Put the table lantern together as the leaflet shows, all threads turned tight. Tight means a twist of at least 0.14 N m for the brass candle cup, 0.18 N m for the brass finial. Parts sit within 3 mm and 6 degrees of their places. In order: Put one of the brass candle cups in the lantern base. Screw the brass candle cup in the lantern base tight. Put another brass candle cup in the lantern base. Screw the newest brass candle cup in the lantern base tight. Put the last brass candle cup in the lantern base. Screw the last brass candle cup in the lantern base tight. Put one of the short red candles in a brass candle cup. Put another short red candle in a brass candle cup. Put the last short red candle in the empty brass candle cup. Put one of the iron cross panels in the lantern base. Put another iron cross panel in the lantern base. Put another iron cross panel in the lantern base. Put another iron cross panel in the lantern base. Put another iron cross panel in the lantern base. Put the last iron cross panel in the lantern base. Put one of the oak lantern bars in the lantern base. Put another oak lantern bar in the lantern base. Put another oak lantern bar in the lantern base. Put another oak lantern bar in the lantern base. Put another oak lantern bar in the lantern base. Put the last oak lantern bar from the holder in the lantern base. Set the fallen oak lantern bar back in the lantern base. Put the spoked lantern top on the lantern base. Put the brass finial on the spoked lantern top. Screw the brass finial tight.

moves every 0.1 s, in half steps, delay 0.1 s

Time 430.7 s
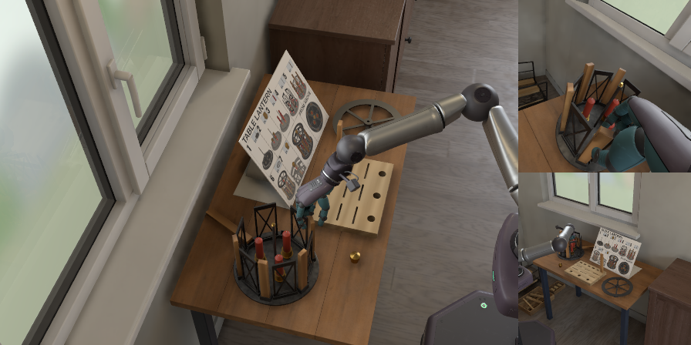C550 R519861508502596474402496479017t515524624i515570625m507543571r490541562l478540557e628800556

R501488498m500500502r500500502
R501474498r500500502e503496499
R503452499r500500502l501500501e505488498
R503438503r500500502e508480495
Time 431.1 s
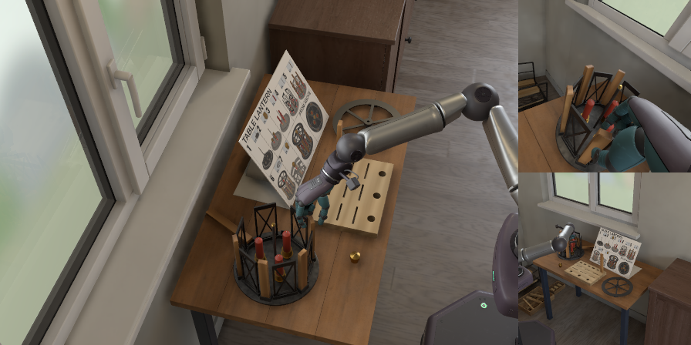C550 R518859508502596474402496479018t515524625i515570625m507543574r490541564l478540558e628799556

R509444523502504501500r500499501e518480498
R516464549500508500500l500499501
R528484590500516500500
R537494621500522500500
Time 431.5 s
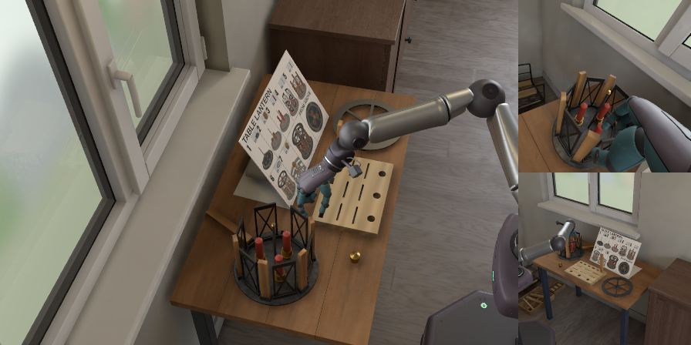C550 R520851513501597474402496482018t515524625i515570625m507543574r490540566l479539560e631796556

R544498643500526500500e572508525
R548498651500528500500e572516525
R546498654500528500500
R546498654500528500500
